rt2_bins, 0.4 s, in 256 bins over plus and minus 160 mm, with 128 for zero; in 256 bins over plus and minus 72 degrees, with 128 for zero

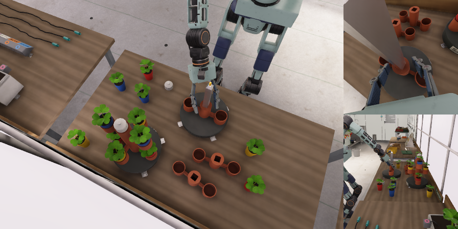R 601 -62 111, 49 37 -79, 60 -80 0, 75. Base. Camera 1020 7 949, -36 -20 -91, -40 91 -5

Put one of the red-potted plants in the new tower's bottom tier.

0 93 88 164 128 128 127 117 128 128 128
